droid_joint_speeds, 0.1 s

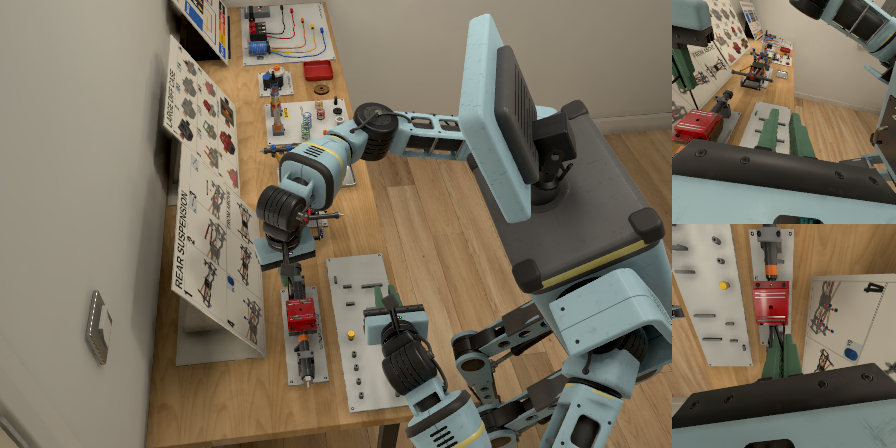R joints 134 6 -95 60 -78 93 130, 607 -27 153, 0 0 -100, 97 24 0, 2. L joints 80 51 -45 126 -68 47 -35, 420 57 188, 1 -96 -28, -100 -1 -1, 16. Torso joints 343. Base. Camera 603 755 1147, -8 -68 -73, -99 12 0

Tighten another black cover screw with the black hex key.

[-0.07, -0.01, 0.12, -0.02, -0.11, 0.06, -2.08, 1.00, 0.00, 0.00, 0.00, -0.01, 0.00, 0.00, -0.01, 0.85, 0.000, 0.000, 0.000, 0.00]
